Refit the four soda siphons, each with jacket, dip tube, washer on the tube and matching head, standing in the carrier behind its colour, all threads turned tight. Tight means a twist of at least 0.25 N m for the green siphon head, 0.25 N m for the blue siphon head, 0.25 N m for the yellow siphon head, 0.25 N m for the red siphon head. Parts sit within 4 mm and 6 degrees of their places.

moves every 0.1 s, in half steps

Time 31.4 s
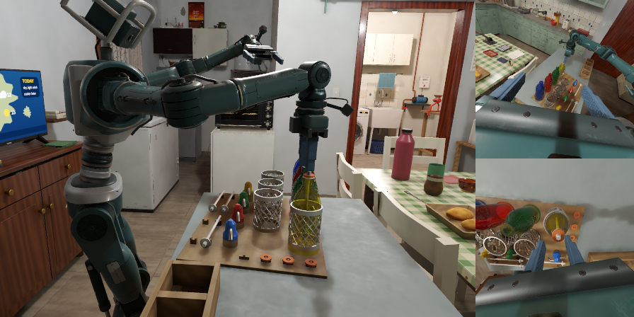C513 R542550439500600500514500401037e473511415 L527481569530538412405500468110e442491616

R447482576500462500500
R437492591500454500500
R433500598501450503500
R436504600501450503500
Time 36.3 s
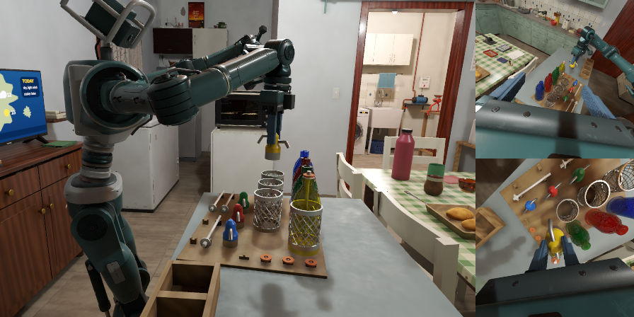C513 R525537450500600500540500592026e468509411 L527481569530537412405500468110e442491616

R561504396498458499500e496494498
R571504406498460499500e516492513
R573504425499464497500e528492524
R559504447498472499500
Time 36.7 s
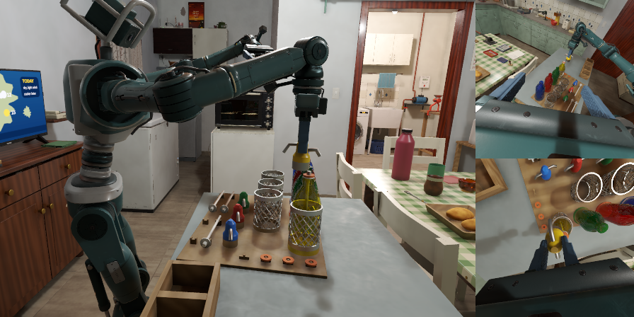C513 R538538433499600501516499599026e470508412 L527481569530538412405500468110e442491616

R539502468498482499500
R518500487
R506500497
R502500501
hold
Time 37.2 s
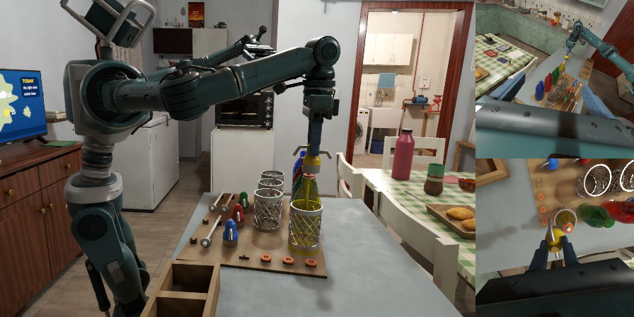C513 R543539428500600500508500600026e473507415 L527481569530538412405500468110e442491616

hold
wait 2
R501498507
R502500514
R503502524
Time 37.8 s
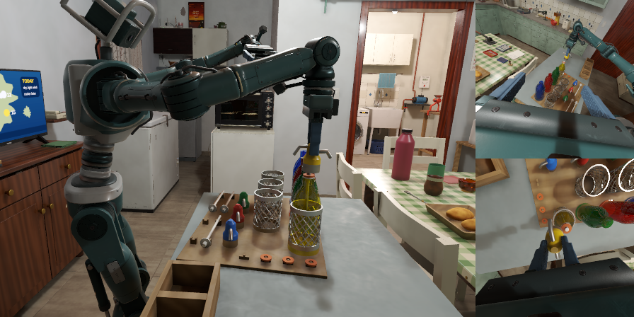C513 R543539430500600500508500600026e474507416 L527481569530538412405500468110e442491616

R505502534
R505506534
R504512527
R502518514
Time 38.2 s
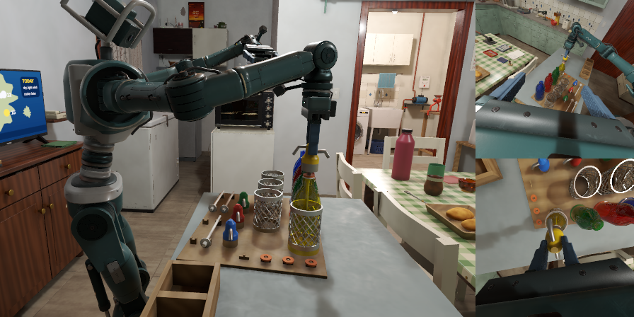C513 R544540437500600500508500600026e476508417 L527481569530537412405500468110e442491616

R500520504
R498520499
R500518500
R500514500
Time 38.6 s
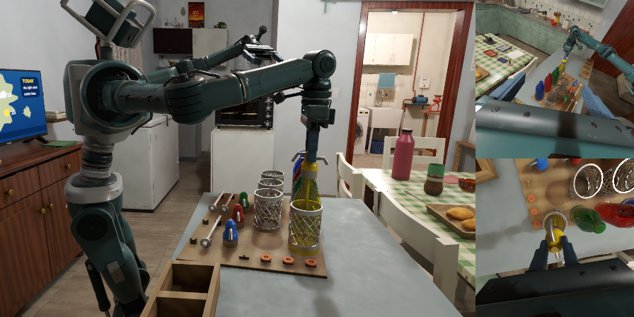C513 R544545437500600500508500600026e475510417 L527481569530538412405500468110e442491616

R500508500
hold
hold
R500510500500546500500
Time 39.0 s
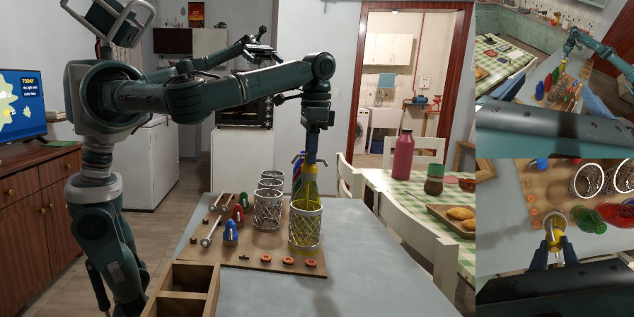C513 R544545437500600500508500600026e475510417 L527481569530537412405500468110e442491616

R500514500500594500500
R500516500500614500500
R500516500500616500500
R501516498500614500500
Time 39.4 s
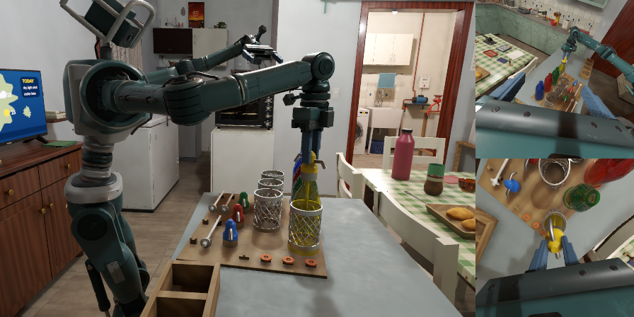C513 R544545437501600500576500565026e475510416 L527481569530537412405500468110e442491616

R501516498502612501500
R500516500502614501500
R501516498499614502500e499500497
R501516498499614502500e499500497
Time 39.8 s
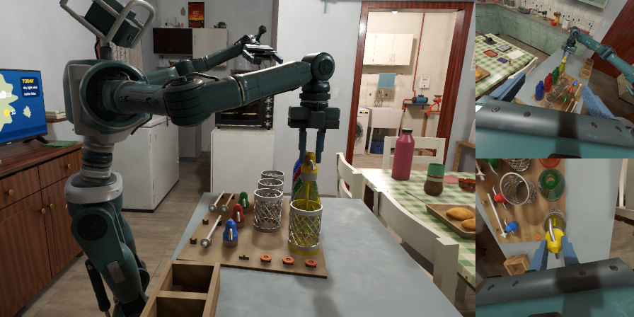C513 R544546437501600500600499497026e475511417 L527481569530537412405500468110e442491616

R501516498500614500500e498504499
R501516498499614502500e499506497
R501516498499616502500e498502499
R501516498499616502500
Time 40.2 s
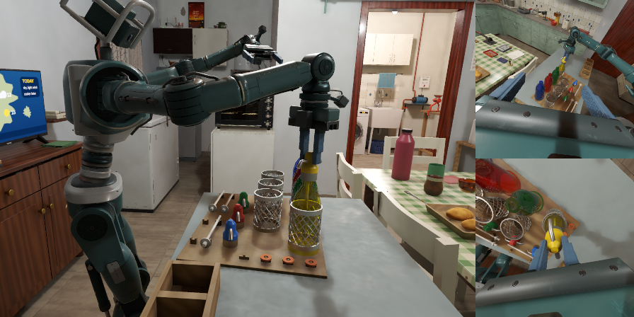C513 R544546437501600500555500416026e475511416 L527481569530537412405500468110e442491616

R501516498499614502500
R501516498499614502500
R501516498500614500500
R501516498500614500500
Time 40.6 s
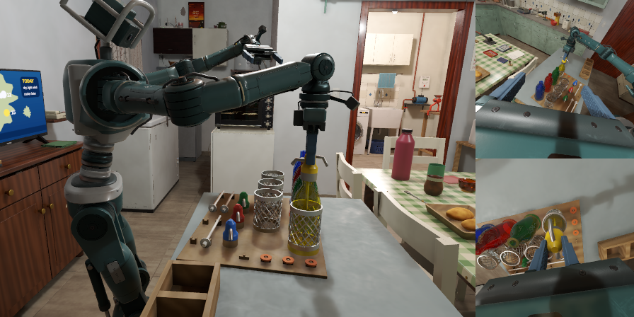C513 R544546437501600500473500404026e475511416 L527481569530537412405500468110e442491616

R501516498501616503500
R500516500501614503500
R500516500499616502500
R501516498499614502500
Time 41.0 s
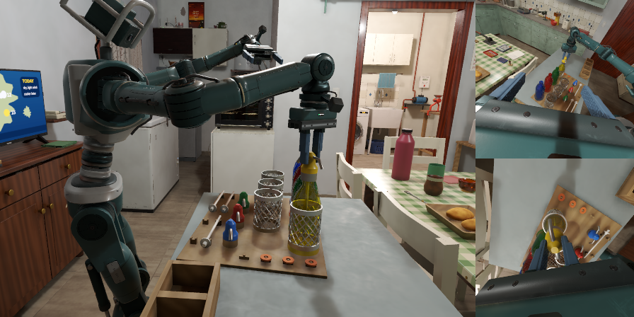C513 R544546437501600500409501458026e475512417 L527481569530537412405500468110e442491616

R500516500499614502500
R500516500500614500500e497498494
R500514500502614501500
R501510498501614503500
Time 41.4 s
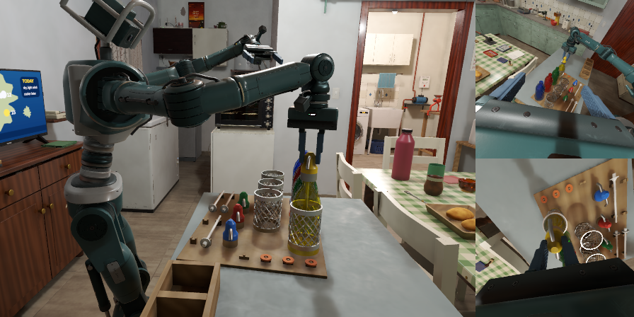C513 R544546437501600500409501541026e475511416 L527481569530537412405500468110e442491616

R500506500499606502500
R500504500499566502500
hold
hold
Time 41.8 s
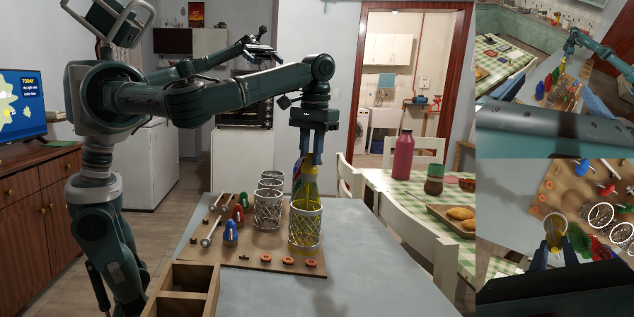C513 R544546437500600500440500580026e475512417 L527481569530537412405500468110e442491616

R500504500500502500500
hold
hold
R500500500
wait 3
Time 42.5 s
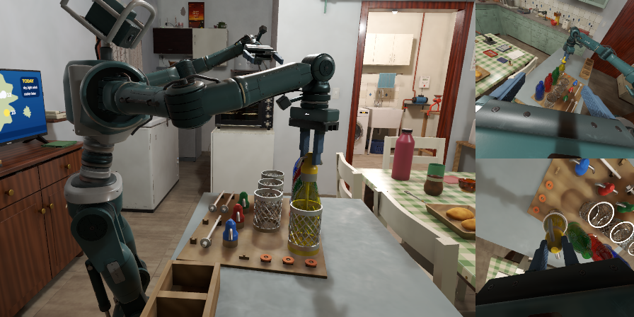C513 R544546437500600500441500580026e475512417 L527481569530538412405500468110e442491616

R500500500500500500511
hold
hold
hold
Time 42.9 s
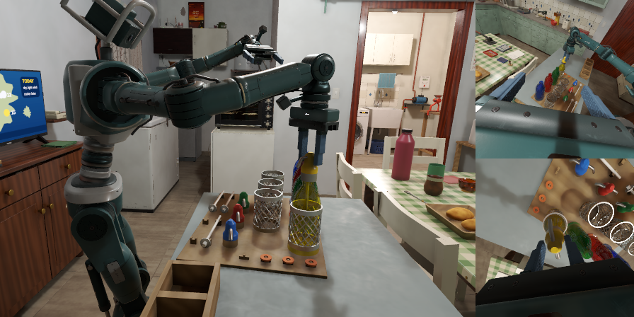C513 R544546437500600500441500580037e475512417 L527481569530537412405500468110e442491616

R500498500500498500500
R500480500500484500500
R501456498500464500500
R501460498500436500500
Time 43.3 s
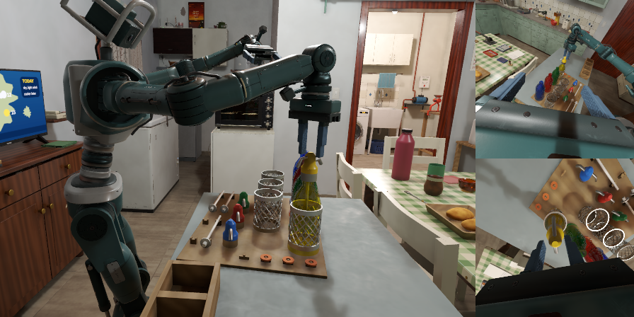C513 R544540437501600500426500567037e476510417 L527481569530537412405500468110e442491616

R500484500500408500500
R500500500499394502500
R500502500500392500500
R500500500500390500500
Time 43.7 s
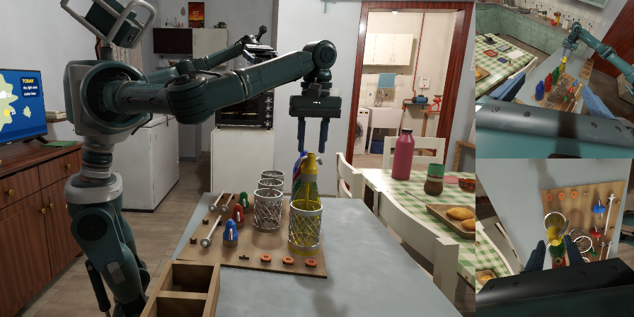C513 R544539437500600500400500505037e476510418 L527481569530538412405500468110e442491616

R500500500500390500500
R500500500500390500500
R500500500500390500500
R500500500500390500500
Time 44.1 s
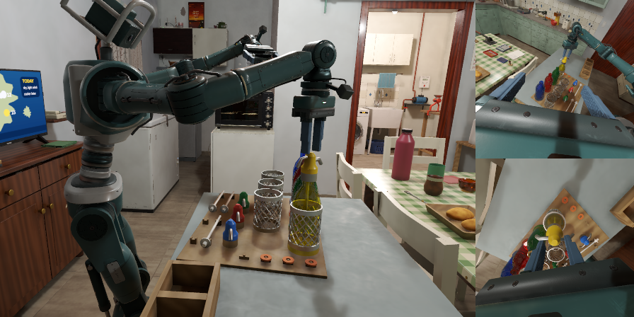C513 R544539437500600500437500422037e476509418 L527481569530537412405500468110e442491616

R500500500500392500500
R500500500500392500500
R500500500500390500500
R500500500502390501500e500492500
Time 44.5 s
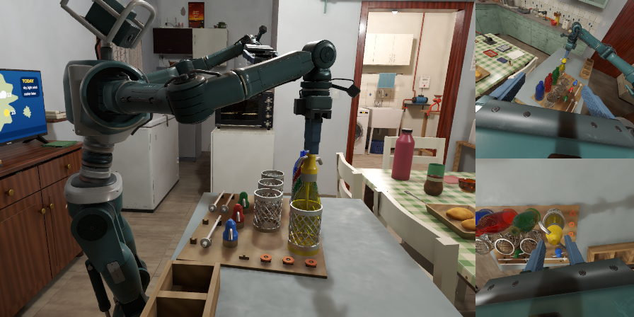C513 R544539437500600500514500401037e476509418 L527481569530537412405500468110e442491616

R500500500500390500500
R500500500500390500500
R500502500500390500500
R500500500500392500500
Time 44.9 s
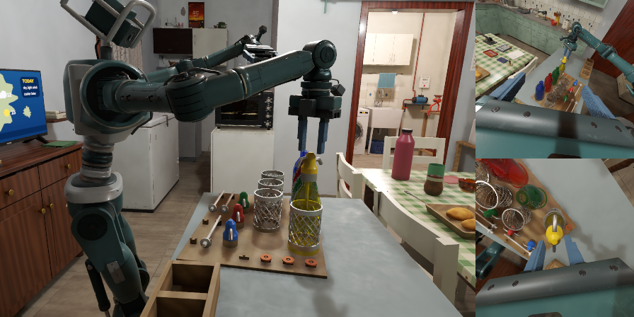C513 R544539437500600500583500444037e476508418 L527481569530537412405500468110e442491616

R498500499500392500500
R500500500500392500500
R500500500500390500500
R500500500500390500500
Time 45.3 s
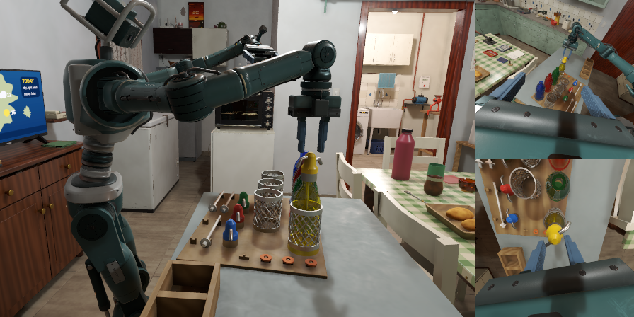C513 R544539437500600500597500523037e476508417 L527481569530537412405500468110e442491616

R500500500500392500500
R500500500500392500500
R500500500499390502500
R500500500499390502500
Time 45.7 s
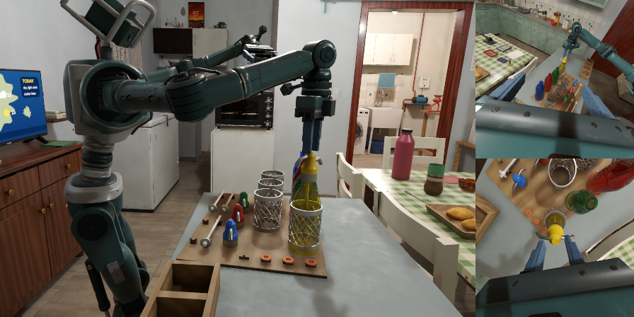C513 R544539437500600500549500587037e476508418 L527481569530537412405500468110e442491616

R500502500500394500500
R500522500500412500500
R500548500500438500478e491506491 Le498500499
R500542500502466501500
